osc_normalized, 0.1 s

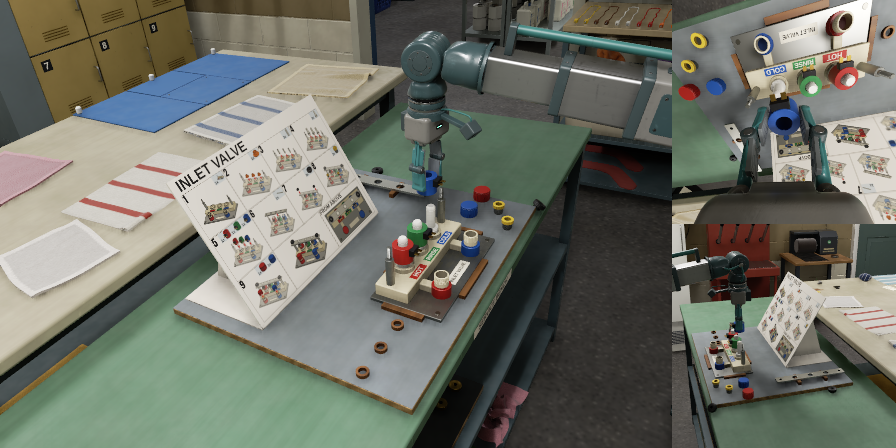R 681 65 183, 0 1 -100, 20 98 1, 38. Camera 288 939 709, 48 -69 -54, -85 -52 -9

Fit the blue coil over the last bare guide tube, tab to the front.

[-0.003, 0.002, -0.052, 0.000, 0.000, 0.000, 0.33]
